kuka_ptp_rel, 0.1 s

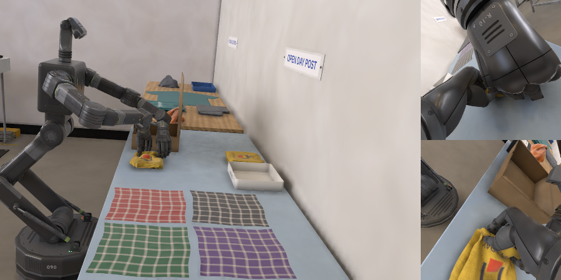R joints 73 51 -86 103 90 -61 -38, 421 -170 22, -1 -19 -98, 7 98 -19, 4, tips 15 31 125, 21 50 126, 5 50 126, -13 48 123, -27 49 109. L joints 72 -4 -84 49 106 -44 -51, 521 -188 22, 1 -21 -98, -7 98 -21, 0, tips 15 -42 124, 20 -59 125, 2 -50 127, -13 -47 122, -27 -49 109. Torso joints 279. Base. Camera 531 -2074 674, 12 95 -28, 99 -10 10

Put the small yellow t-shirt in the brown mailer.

R: PTP_REL {A1 0.94, A2 0.58, A3 0.93, A4 0.62, A5 1.38, A6 -1.13, A7 0.04}
R: GRIP(0.0)
L: PTP_REL {A1 1.29, A2 0.45, A3 -0.08, A4 1.67, A5 -0.61, A6 -0.49, A7 2.29}
